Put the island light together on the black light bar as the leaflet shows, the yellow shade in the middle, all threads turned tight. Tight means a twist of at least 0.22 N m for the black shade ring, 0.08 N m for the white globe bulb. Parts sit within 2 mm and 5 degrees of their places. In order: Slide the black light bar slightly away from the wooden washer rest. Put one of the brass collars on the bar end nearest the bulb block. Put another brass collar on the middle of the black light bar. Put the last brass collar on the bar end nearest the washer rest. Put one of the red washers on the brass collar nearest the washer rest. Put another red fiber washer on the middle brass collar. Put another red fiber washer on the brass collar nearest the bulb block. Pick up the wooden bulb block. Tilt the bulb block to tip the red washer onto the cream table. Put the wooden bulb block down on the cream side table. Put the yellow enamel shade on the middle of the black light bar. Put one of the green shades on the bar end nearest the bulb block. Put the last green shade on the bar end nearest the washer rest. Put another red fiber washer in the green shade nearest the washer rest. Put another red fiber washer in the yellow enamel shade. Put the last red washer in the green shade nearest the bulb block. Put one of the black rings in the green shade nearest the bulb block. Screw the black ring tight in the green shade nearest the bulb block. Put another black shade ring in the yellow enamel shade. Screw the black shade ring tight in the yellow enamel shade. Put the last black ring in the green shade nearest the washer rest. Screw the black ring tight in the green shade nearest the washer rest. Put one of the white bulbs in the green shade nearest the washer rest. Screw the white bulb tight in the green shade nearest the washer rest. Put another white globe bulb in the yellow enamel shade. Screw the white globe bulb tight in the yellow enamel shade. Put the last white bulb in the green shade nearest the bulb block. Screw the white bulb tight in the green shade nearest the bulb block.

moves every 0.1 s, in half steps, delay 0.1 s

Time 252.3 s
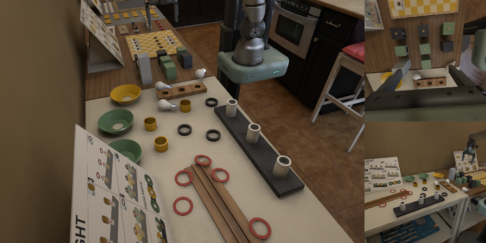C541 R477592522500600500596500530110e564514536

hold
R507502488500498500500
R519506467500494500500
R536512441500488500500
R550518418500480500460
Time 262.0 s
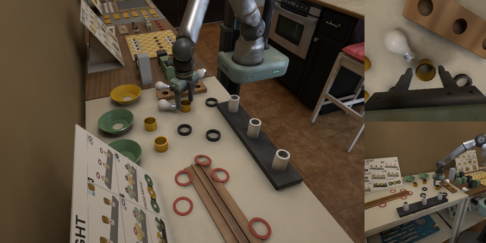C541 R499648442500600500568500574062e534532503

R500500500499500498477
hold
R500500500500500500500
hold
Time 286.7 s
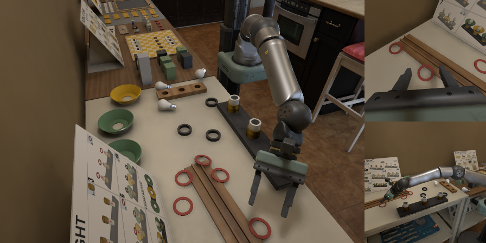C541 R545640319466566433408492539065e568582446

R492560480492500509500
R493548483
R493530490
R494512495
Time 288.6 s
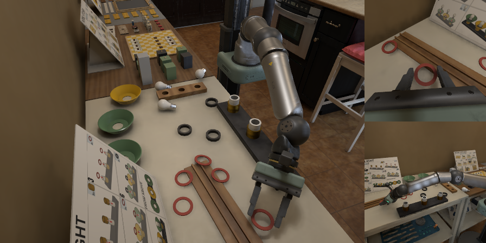C541 R546641321459564435412492548055e573577448

R549456598503544491500
R550460602503544491500
R550462602502546493500
R551464597501544496500
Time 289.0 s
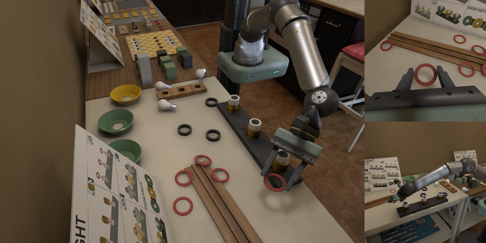C541 R557631342445568451432497573055e585557456

R548470588501538496500
R532494563501530498500
R517516535502522499500
R509518514
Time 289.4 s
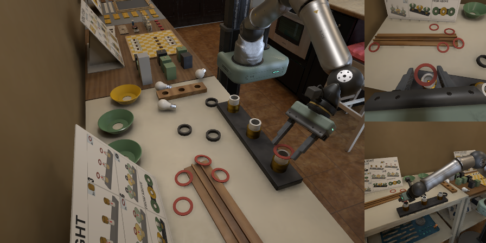C541 R566628359436570466452499588055e592551461

R501506504500504500500
R501500502
hold
hold
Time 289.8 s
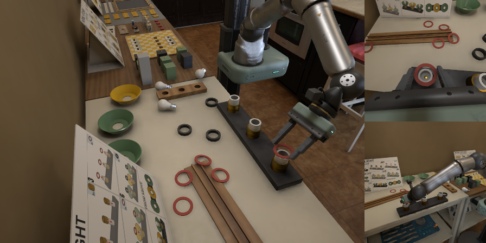C541 R566629360435570469456499590055e592552460

hold
R499510498
R499520498
R499520498
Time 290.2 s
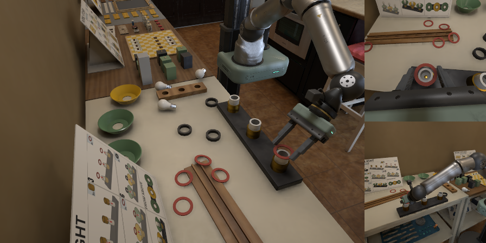C541 R566631360435570469456499590055e592553460

R500514500
hold
R502502499
hold
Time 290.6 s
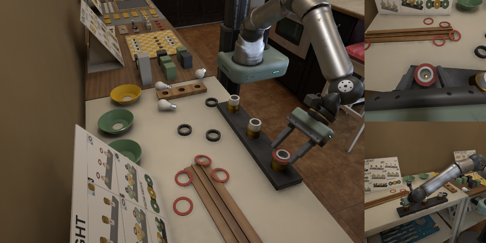C541 R566633360435570469455499590055e593554459

R500500500
hold
R500504500
R500510500
R500512500
R500510500
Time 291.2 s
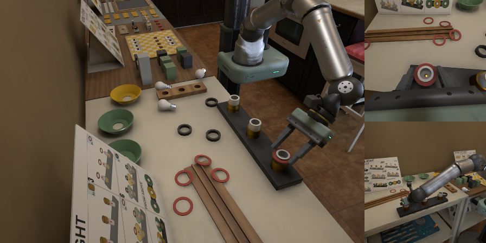C541 R566635360435570469456499590055e593554459

R500510500
R500512500
R500512500
R500512500
